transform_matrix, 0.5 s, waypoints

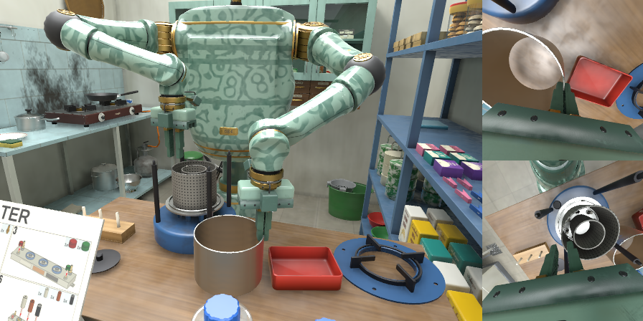R 316 -115 232, 0 0 -100, 25 97 0, 18. L 485 139 110, 0 -1 -100, -27 96 -1, 2. Base. Camera 1066 169 463, -94 -13 -30, -14 99 2
right matrix: -0.967 0.254 -0.005 0.316 0.254 0.967 -0.001 -0.115 0.004 -0.002 -1.000 0.232; gripper: 0.018
left matrix: -0.962 -0.275 -0.005 0.485 -0.274 0.962 -0.014 0.139 0.009 -0.012 -1.000 0.110; gripper: 0.002
base: 0.000 0.000 0.000

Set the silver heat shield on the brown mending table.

right matrix: -0.967 0.254 -0.003 0.315 0.254 0.967 0.000 -0.115 0.003 0.000 -1.000 0.191
left matrix: -0.962 -0.274 -0.001 0.484 -0.274 0.961 -0.024 0.138 0.008 -0.023 -1.000 0.094; gripper: 0.000
